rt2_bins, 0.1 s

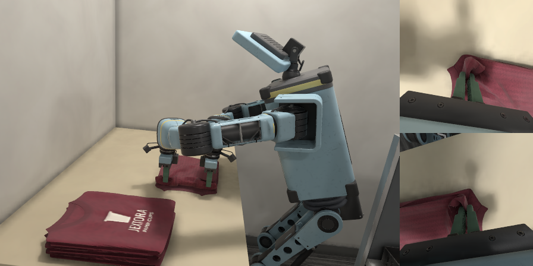R 337 188 38, 1 0 -100, -29 96 0, 6. L 509 242 37, 1 0 -100, 30 -96 1, 7. Base. Camera 12 1254 617, 32 -89 -31, -93 -36 9

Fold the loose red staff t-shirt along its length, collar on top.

0 127 130 128 133 129 128 177 126 131 128 133 129 128 176 128 128 128
